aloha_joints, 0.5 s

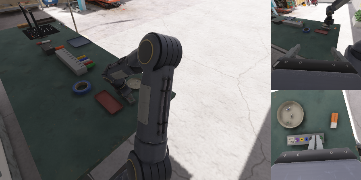R joints 33 18 8 105 -55 59 118, 354 -497 44, -15 -39 -91, -93 36 0, 4. L joints -5 8 -6 113 56 60 62, 420 69 236, 20 -89 -40, -98 -18 -10, 110. Torso joints 453. Camera 18 -68 630, 40 -58 -70, -82 -57 0
[-0.079, 0.133, -0.112, 1.972, 0.974, 1.049, 1.086, 1.00, 0.584, 0.319, 0.134, 1.833, -0.964, 1.027, 2.052, 0.03, 0.453]

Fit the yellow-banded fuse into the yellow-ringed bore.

[-0.079, 0.133, -0.112, 1.971, 0.974, 1.049, 1.088, 1.00, 0.599, 0.355, 0.187, 1.710, -0.940, 1.112, 1.995, 0.00, 0.452]
